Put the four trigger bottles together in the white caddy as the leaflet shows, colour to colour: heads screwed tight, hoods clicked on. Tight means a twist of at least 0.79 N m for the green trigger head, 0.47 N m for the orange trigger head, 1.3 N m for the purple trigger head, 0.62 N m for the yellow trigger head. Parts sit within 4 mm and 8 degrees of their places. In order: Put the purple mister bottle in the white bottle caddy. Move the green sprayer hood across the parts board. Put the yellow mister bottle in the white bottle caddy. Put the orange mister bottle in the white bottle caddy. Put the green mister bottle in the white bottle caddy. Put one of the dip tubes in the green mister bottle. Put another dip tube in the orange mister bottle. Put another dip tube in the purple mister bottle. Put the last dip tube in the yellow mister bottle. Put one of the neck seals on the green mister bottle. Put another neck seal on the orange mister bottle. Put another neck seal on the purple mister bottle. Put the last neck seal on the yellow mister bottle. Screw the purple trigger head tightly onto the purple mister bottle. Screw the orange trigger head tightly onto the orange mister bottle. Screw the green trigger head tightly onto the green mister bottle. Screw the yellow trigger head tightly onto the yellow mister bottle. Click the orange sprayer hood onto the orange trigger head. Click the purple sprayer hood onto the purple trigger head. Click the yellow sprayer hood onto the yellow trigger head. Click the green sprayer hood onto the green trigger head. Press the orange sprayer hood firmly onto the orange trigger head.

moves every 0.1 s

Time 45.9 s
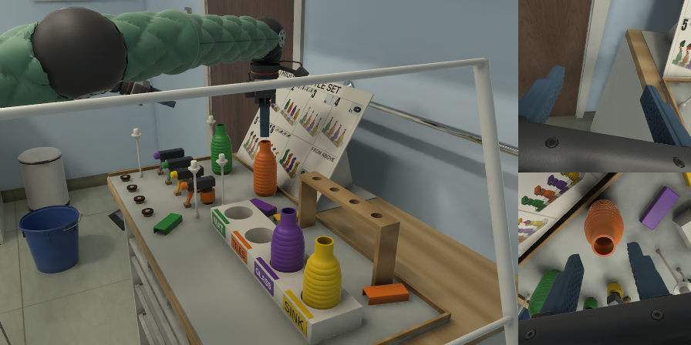C523 R501588515499600500500500400046e436526406 L432593613589541521523500403078e274565666

hold
R500509499500500499500
R501519499
R501523498
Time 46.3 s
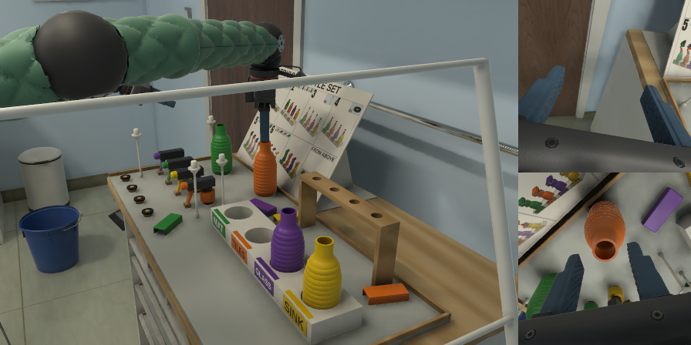C523 R502593515500600500500500400046e436528406 L432593614589541521523500403078e274565666

R500519498
R499512498
hold
hold
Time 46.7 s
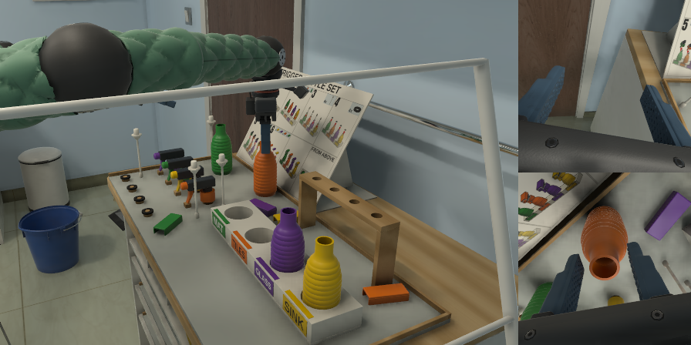C523 R502598515500600500500500400046e437531406 L432593613589541521523500403078e274565666

hold
hold
R499499499500500500460
R499499499500500500460
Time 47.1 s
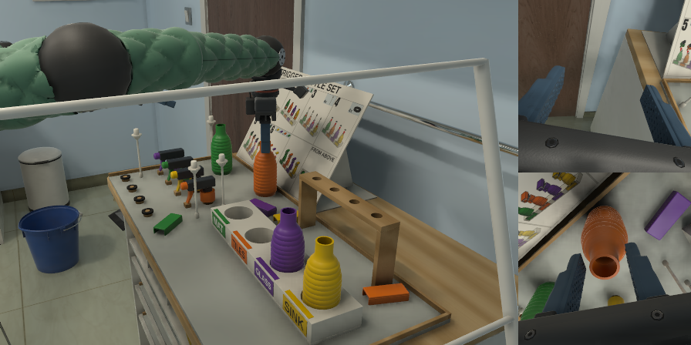C523 R502598515500600500500500400031e437531406 L432593613589541521523500403078e275565666

R499498499500500500460
R499498499501500500490
R499492498501500500490
R499480495500500500490
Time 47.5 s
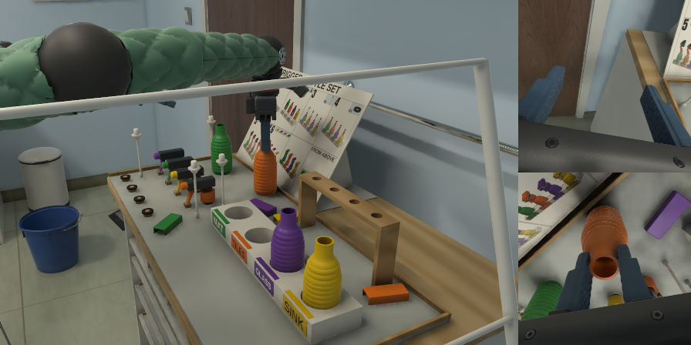C523 R502597515500600500500500400026e437531406 L432593613589541521523500403078e274565666

R498471484
R497471467
R498478453e495490468
R498483447
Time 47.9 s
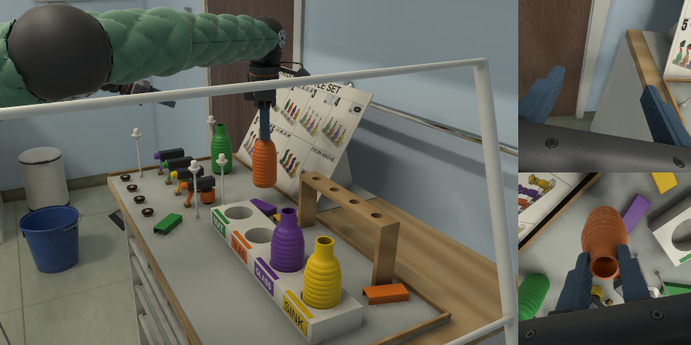C523 R501586501500600500500500400026e434524395 L432592613589540521523500403078e275565666

R498488446
R498491445
R497492446
R497492444
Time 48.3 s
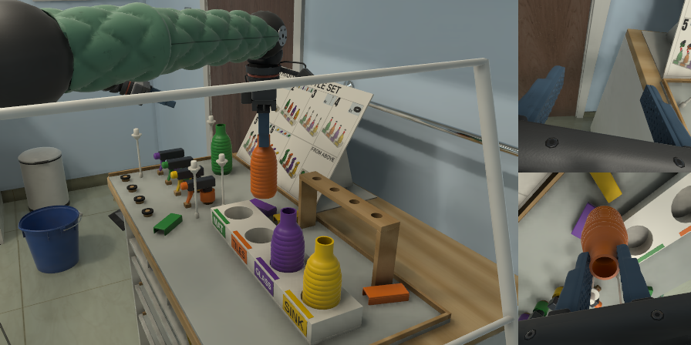C523 R500583478500600500500500400026e430523375 L432593614589541521523500403078e274565666

R497492444
R497492446e487500465
R497493445
R497496445
